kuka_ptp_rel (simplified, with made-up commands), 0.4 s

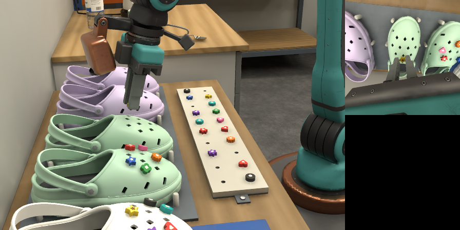R joints -49 3 101 -7 64 15, 517 490 122, 22 10 -97, -59 80 -6, 16. Camera 264 1239 446, 20 -89 -41, -98 -21 -3

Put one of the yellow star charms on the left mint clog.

PTP_REL {A1 0.09, A2 0.37, A3 0.24, A4 -0.02, A5 -0.61, A6 -0.02}
GRIP(0.0)
